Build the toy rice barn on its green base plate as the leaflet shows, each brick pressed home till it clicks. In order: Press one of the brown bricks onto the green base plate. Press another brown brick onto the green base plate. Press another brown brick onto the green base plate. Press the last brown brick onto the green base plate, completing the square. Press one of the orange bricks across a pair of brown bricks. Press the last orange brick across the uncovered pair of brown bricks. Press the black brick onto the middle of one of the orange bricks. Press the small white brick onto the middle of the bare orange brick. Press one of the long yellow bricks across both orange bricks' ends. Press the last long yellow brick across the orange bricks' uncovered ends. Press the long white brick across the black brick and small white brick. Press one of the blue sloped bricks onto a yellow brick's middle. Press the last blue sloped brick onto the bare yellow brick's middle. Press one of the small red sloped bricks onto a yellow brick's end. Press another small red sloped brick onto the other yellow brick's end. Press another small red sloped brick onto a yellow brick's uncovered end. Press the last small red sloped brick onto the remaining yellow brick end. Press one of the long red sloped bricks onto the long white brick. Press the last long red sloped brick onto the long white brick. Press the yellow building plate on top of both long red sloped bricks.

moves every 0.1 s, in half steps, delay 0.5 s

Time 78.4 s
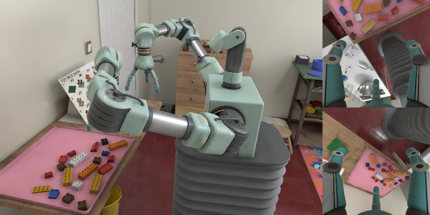C526 R485618546500600500487500401142t500418647i571541647m429541647e533561598 L462626466500600500513500599142t500582647i571459647m429459647e475579398

R503498498 L503498498
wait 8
Lt500499500i499501500m501501500
R504496502 L502498493500498500500t500491500i492505500m508505500
R506496508500502500500 L502500483500496500500t500488500i490506500m510506500
R511498521500506500500 L504502456500490500500t500489500i490506500m510506500
R518498537500508500500 L505504431501484502500t500492500i491505500m509505500
R527498552501512502500 L507508401501478502500t500494500i490505500m510505500
R533496563501514502500 L509510380500472500500t500495500i490505500m510505500
R536496570500516500500 L509512367500470500500t500495500i490505500m510505500
R534496574500516500500e553530540 L511512363500468500500t500493500i490506500m510506500
R536498576502516499500e552534538 L509514364500468500500t500492500i490506500m510506500
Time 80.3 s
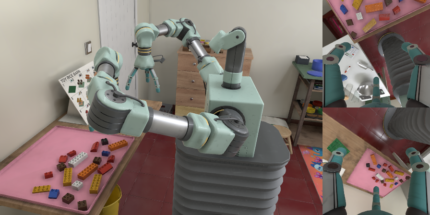C526 R486618547500600500486500401142t500418647i571541647m429541647e534561599 L462626463500600500511500599125t500571647i561465647m439465647e476579396

R536498576502518499500 L509514364499468498500t500492499i490506499m510506499
R536498576502518499500 L508512363499468498500t500492500i490506495m510506495
R534498574500518500500 L508512363499468498500t500492500i490506491m510506491
R534498574500516500500 L509512364498468501500t500491500i489507487m511507487
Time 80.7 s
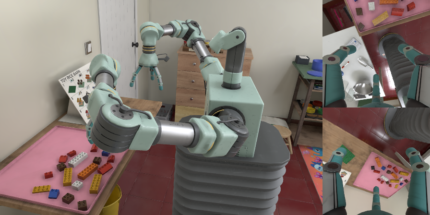C526 R491618557499600500478500402142t500418647i571541647m429541647e543564605 L462628445500600500496500600104t500564647i550471647m450471647e483582379

R534498574502516499500 L509512364498468501500t500489496i490506490m510506490
R534498574502516499500 L510512369498468501500t500488492i491506494m509506494
R534498570503516500500 L508512376500470500500t500488489i497502498m503502498
R528498559501514502500 L507510394500476500500t500488489i496502499m504502499
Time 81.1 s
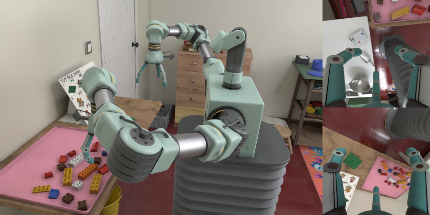C526 R497618570500600500468500405142t500418647i571541647m429541647e553570611 L463631422500600501477500597079t500554646i538478646m462478646e495586361

R523498546502510499500e521526511 L507508417499480498500t500490493
R515498529502506499500e510516507 L504504446497488500500t500492497
R509498518 L502502470497492500500t500497502i497502499m503502499
Lt500497500i488507493m512507493
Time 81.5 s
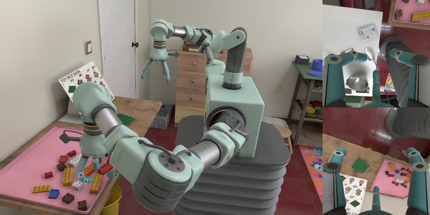C526 R502618583500600499459500409142t500418647i571541647m429541647e563575615 L464633399500600500459499591051t500541643i526485633m474485633e510591348

L502498496t500502499i500500501m500500501
Lt500496497i499501500m501501500
Lt500499499i506497503m494497503
hold
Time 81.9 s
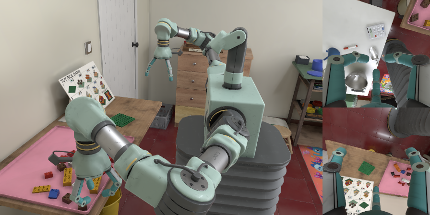C526 R507618592500600500453500412142t500418647i571541647m429541647e569580618 L464635383500600501447500585037t500528633i522487632m478487632e518595342

Li503498501m497498501
hold
R504496499 L503496500
hold
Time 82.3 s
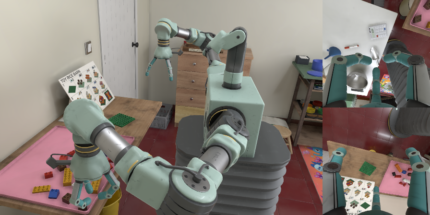C526 R507618593500600500453500412142t500418647i571541647m429541647e569581618 L464635381500600500446500584030t500527633i518489631m482490631e519595342

hold
R504496499 L504496499
hold
hold
L503498500
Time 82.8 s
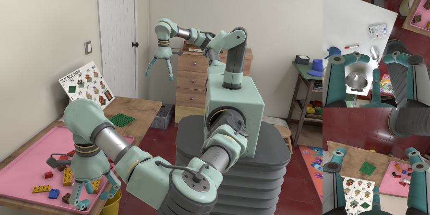C526 R507618593500600500453500412142t500418647i571541647m429541647e569581618 L464635381500600500446500584034t500525632i522488632m478488632e519595342

B501498499
B503490495
B507479489
B511467483
B514457478
B516448473
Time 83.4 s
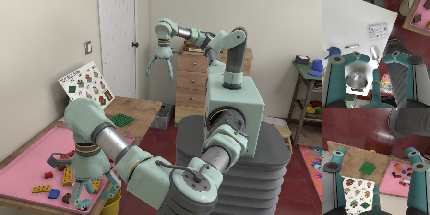C526 R507618593500600500453500412142t500418647i571541647m429541647e569580618 L464635381500600500446500584034t500525632i522487632m478488632e519595342

B518442470
B520437467
B520434466
B520433465
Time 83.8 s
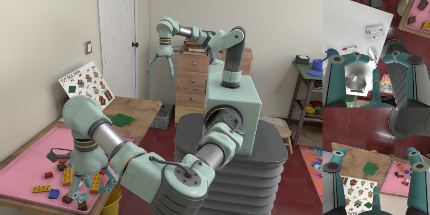C526 R509617600500600501451501413142t500418647i571541647m429541647e572581625 L461635390500600501448499586034t500525632i522487632m478487632e514595351

B520435466
B519438468
B517443471
B515451474
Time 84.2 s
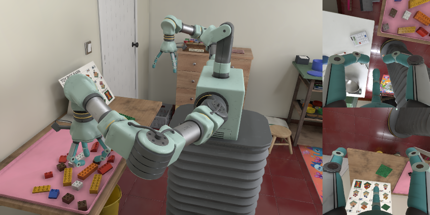C526 R515618631500600500444500417142t500418647i571541647m429541647e580581649 L450635426500600500456500590034t500525632i522487632m478487632e500595381

B513460479
B510471484
B506482491
B503493496
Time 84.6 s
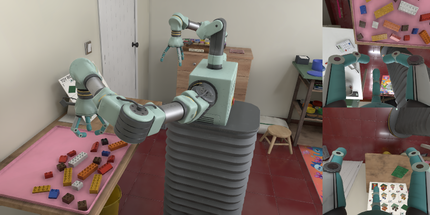C526 R527618664500600500436500423142t500418647i571541647m429541647e593581675 L441635466500600500465501594034t500525632i522487632m478487632e487595416

hold
hold
hold
hold
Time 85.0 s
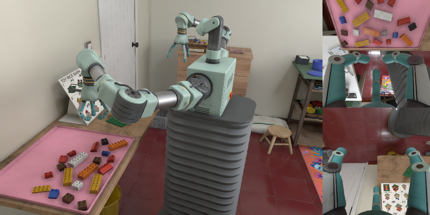C526 R535618684500600500431500427142t500418647i571541647m429541647e602580692 L439634491500600499470501596034t500525632i522487632m478487632e481595439

hold
hold
hold
hold
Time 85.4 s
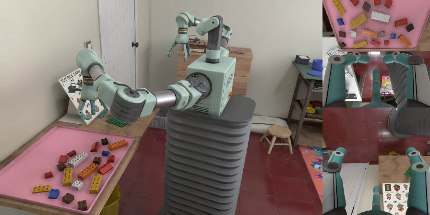C526 R537618686500600501431501428142t500418647i571541647m429541647e603580693 L437635494500600500471500596034t500525632i522487632m478487632e480596442

hold
L500500497
L497502500501498502500
L486516498501494502500
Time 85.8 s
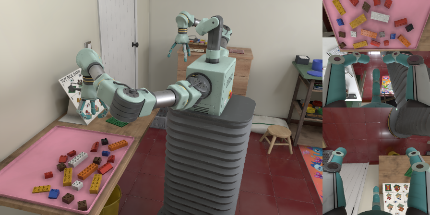C526 R537618687500600500431500428142t500418647i571541647m429541647e603580693 L438635495500600500471500596034t500525632i522487632m478487632e479595442

L472536496501490502500
L455562494500484500500
L441582492500480500500
L433598491500476500500
